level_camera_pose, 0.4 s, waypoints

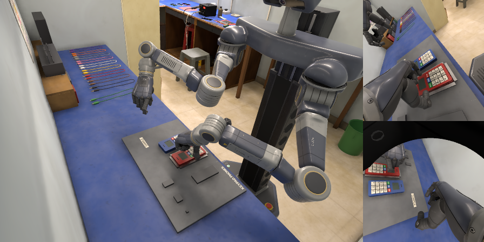R -118 530 753, 0 100 0, -14 0 -99, 28, tips 16 17 107, 16 77 107, 7 43 74, -10 40 66, -22 39 59. L 56 627 607, 1 100 -1, 61 -1 -79, 28, tips 16 -17 107, 16 -77 108, 6 -44 74, -10 -40 66, -21 -39 60. Base. Camera 673, 3 61 79, 100 -4 0
R470632438500600500486500401028t500500500i500500500m500500500r500500500l500500500 L514657402501600499561499421028t500500500i500500500m500500500r500500500l500500500 B500500500

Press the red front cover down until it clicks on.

R471632438500600500486500401028l501499500 L512660404500600500555500416028t500500499i499500500
